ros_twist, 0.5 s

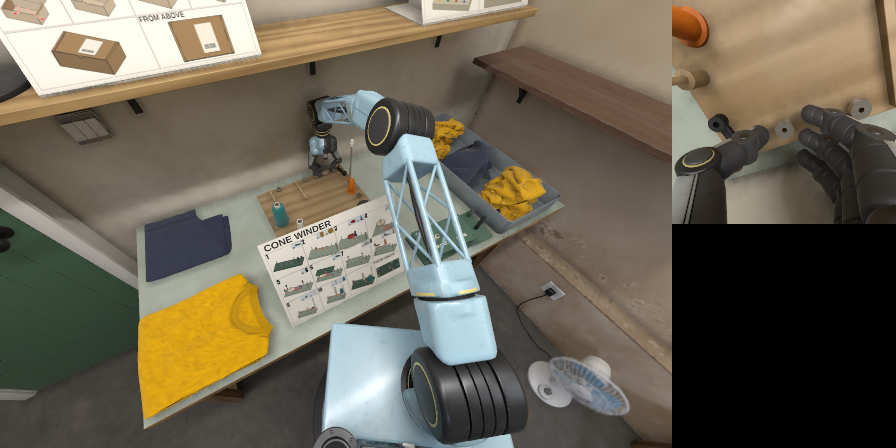R 880 335 831, 0 -2 -100, -16 99 -2, 34, tips 0 -30 175, 30 28 178, 0 28 178, -30 28 178. Base. Camera 13 210 1595, 59 5 -81, 9 -100 0

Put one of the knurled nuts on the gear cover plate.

twist: {linear: {x: 0.000, y: 0.001, z: -0.026}, angular: {x: 0.01, y: 0.00, z: 0.00}}
gripper: {position: 0.034}
thumb: {thumb_x: 0.000, thumb_y: 0.000, thumb_z: 0.000}
index: {index_x: 0.000, index_y: 0.000, index_z: 0.000}
middle: {middle_x: 0.000, middle_y: 0.000, middle_z: 0.000}
ring: {ring_x: 0.000, ring_y: -0.002, ring_z: 0.001}
cmd_vel: {linear: {x: 0.000, y: 0.000}, angular: {z: 0.000}}
